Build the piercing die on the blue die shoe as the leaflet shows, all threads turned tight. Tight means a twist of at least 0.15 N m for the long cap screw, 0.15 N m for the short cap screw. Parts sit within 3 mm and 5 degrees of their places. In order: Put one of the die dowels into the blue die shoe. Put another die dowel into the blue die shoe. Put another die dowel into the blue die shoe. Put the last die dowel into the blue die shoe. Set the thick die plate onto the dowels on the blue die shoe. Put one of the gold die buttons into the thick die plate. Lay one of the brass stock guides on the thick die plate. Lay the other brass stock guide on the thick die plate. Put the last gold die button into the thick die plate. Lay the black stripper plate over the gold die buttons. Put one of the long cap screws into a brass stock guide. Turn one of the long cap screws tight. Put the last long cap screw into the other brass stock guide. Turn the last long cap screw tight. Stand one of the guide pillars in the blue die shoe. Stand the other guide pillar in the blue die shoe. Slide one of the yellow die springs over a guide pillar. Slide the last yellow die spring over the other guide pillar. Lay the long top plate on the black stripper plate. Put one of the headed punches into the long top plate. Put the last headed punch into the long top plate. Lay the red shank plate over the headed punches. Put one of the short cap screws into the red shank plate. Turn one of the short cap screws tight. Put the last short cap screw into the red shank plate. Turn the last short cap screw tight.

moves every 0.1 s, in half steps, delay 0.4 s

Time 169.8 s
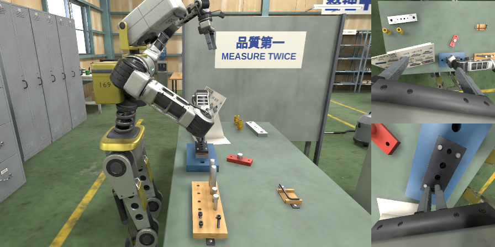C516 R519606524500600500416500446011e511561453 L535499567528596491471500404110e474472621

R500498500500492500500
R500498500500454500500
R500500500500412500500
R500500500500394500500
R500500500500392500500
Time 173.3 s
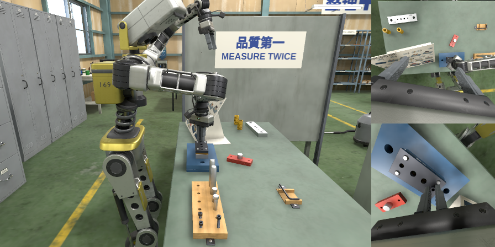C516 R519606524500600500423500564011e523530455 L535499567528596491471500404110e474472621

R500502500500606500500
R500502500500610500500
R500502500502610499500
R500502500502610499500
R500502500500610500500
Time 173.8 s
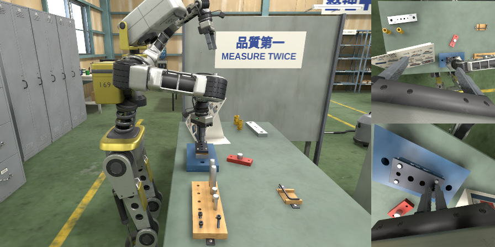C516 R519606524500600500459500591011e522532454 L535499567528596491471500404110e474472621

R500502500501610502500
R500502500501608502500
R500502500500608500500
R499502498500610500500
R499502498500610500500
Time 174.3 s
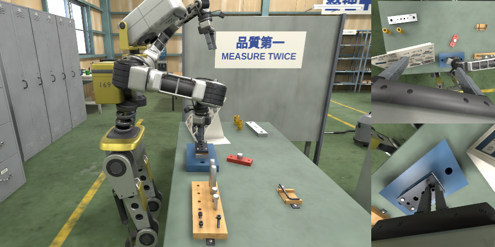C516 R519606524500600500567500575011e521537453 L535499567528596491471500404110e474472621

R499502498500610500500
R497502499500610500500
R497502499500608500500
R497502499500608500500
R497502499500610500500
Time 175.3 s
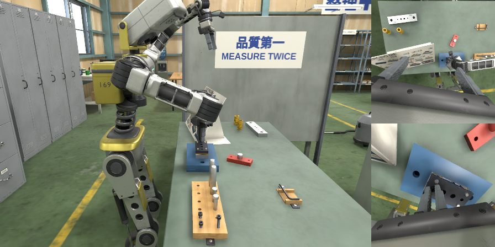C516 R519606524501600500542500409011e517550452 L535499567528596491471500404110e474472621

R498502501498608501500
R498502501501602502500
R498502501501564502500
hold
R498502501500502500500
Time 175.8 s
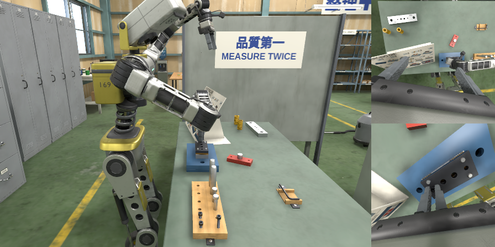C516 R519606524501600500435500424011e513557452 L535499567528596491471500404110e474472621

hold
R498502501500500500510
R498502501500498500508
R500500500500490500500
R500498500500454500500
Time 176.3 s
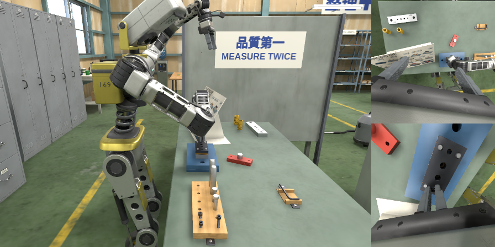C516 R519606524500600500416500446011e511560452 L535499567528596491471500404110e474472621

R500500500500412500500
R501500502500394500500
R500500500500392500500
R500500500500390500500
R500500500500390500500
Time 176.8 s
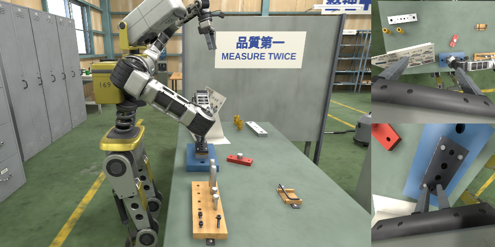C516 R518606524500600500432500427019e513557452 L535499567528596491471500404110e474472621

R500500500500392500500
R500500500500392500500
R500500500500390500500
R500500500500390500500
R500500500500390500500
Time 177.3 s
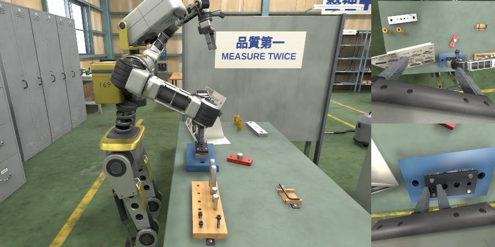C516 R518606524500600500528500404019e517549452 L535499567528596491471500404110e474472621

R500500500500390500500
R500500500500390500500
R500500500500392500500
R500500500501392502500
R500500500500390500500
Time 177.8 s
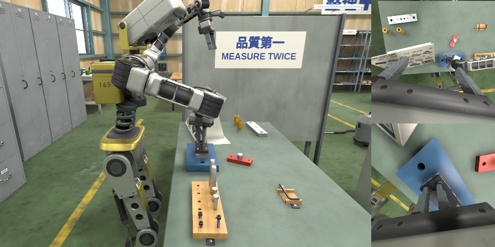C516 R519606524501600500597499476019e520542452 L535499567528596491471500404110e474472621

R500498500500390500500
R500500500500390500500
R502500499500392500500
R500500500500392500500
R500500500500390500500
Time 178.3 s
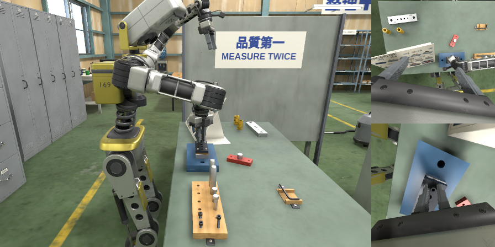C516 R518606524500600500569499572019e521536453 L535499567528596491471500404110e474472621

R500500500500390500500
R500500500500392500500
R500500500500398500500
R500500500500436500500
R500500500500478500500
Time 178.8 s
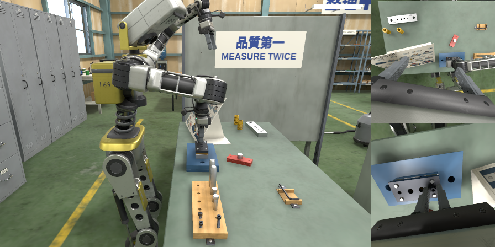C516 R519606524500600500473500596019e522532454 L535499567528596491471500404110e474472621

hold
R500500500500500500482
hold
hold
hold
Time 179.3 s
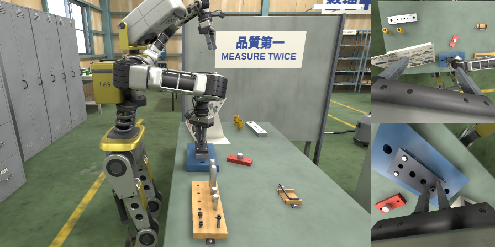C516 R519606524500600501424500564019e523530455 L535499567528596491471500404110e474472621

R500500500500508500500
R500500500500548500500
R500500500500588500500
R500500500500606500500
R500500500500608500500
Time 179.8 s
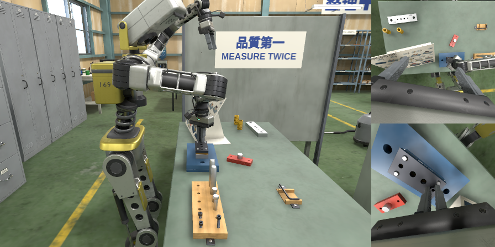C516 R519606524500600500424500565011e523530455 L535499567528596491471500404110e474472621

R500500500500608500500
R500500500500610500500
R500500500500610500500
R500500500500610500500
R500500500500610500500
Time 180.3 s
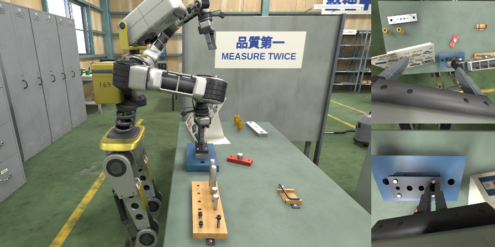C516 R519607524500600500510500600011e522534454 L535499567528596491471500404110e474472621

R499500498501610502500
R499500498501610502500
R499500498500608500500
R499500498500608500500
R499500498500610500500
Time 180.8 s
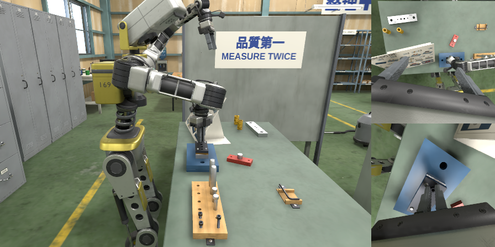C516 R519607524500600500586500551011e521539453 L535499567528596491471500404110e474472621

R497500499498610501500
R497500499498608501500
R497500499500608500500
R497500499500610500500
R497500499501610502500
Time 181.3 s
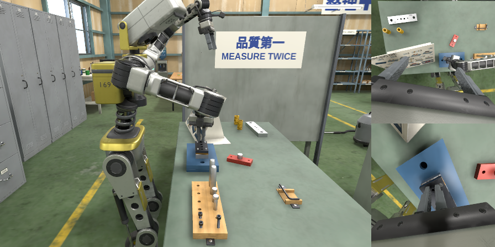C516 R519607524500600501587500451011e519545452 L535499567528596491471500404110e474472621

R497500499501608502500
R497500499501608502500
R498500501500610500500
R498500501500610500500
R498500501501602502500
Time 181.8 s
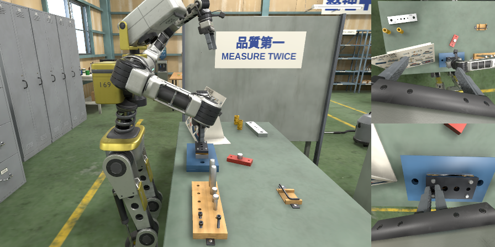C516 R519607524500600500502500400011e515552452 L535499567528596491471500404110e474472621

R498500501501562502500
R498500501500522500500
hold
hold
R498500501500498500510
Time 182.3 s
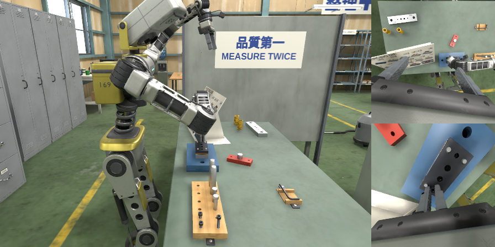C516 R519607524500600500418500442011e512559452 L535499567528596491471500404110e474472621

R498500501500498500508
hold
hold
R500500500500494500500
R500500500500458500500
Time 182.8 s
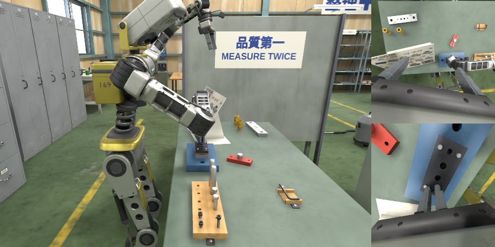C516 R519607524500600500416500445020e511560452 L535499567528596491471500404110e474472621

R500500500500418500500
R502500499500402500500
R500500500500400500500
R500500500500400500500
R500500500500398500500
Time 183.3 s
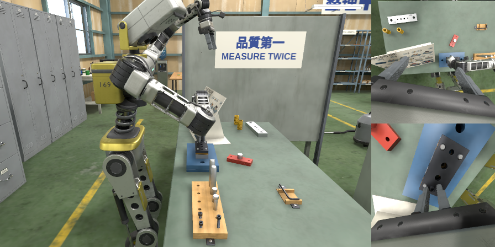C516 R518607524500600500431500428019e513557452 L535499567528596491471500404110e474472621

R500500500500398500500
R500498500500400500500
R500498500500400500500
R500500500500398500500
R500500500500398500500
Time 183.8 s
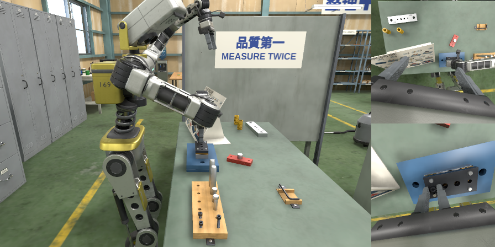C516 R518607524500600500519500402019e517550452 L535499567528596491471500404110e474472621

R500500500500400500500
R500500500500400500500
R500498500500398500500
R500500500500398500500
R500500500500400500500
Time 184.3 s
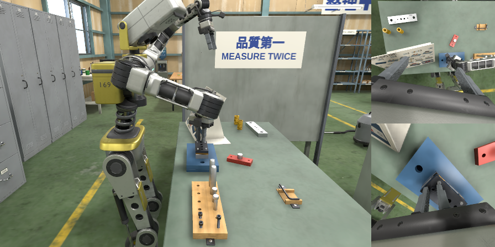C516 R518607524500600500592500460019e519543452 L535499567528596491471500404110e474472621

R500500500500400500500
R500498500500398500500
R500500500498398501500
R500500500500400500500
R500500500500400500500
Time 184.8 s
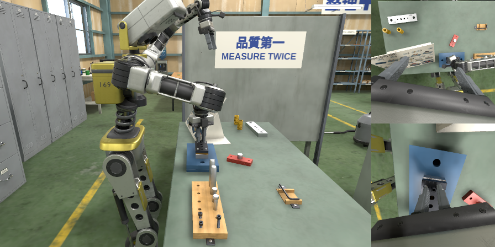C516 R519607524501600500585499552019e521538453 L535499567528596491471500404110e474472621

R500498500500406500500
R500500500500442500500
R500500500500480500500
hold
R500500500500500500482
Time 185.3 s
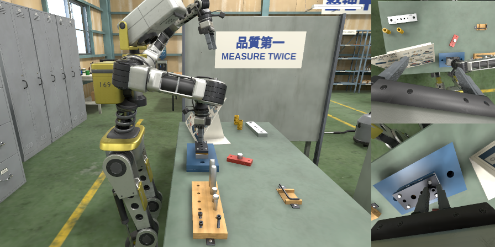C516 R518607524500600500507500600019e522533454 L535499567528596491471500404110e474472621

hold
hold
hold
R500500500500508500500
R500500500500546500500
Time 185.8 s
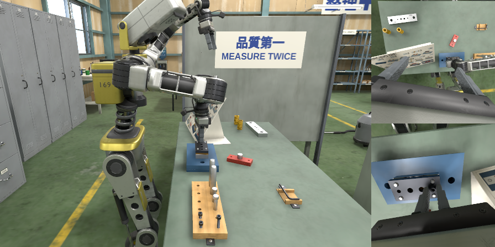C516 R518607524500600500489500599011e522533454 L535499567528596491471500404110e474472621

R500500500500586500500
R500500500500606500500
R500500500500610500500
R500500500501608502500
R499500498501608502500
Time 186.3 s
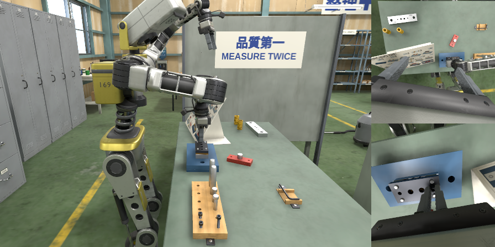C516 R518607524500600500513500599011e522534454 L535499567528596491471500404110e474472621

R499500498500610500500
R499500498500610500500
R499500498500608500500
R499500498500608500500
R497500499498610501500
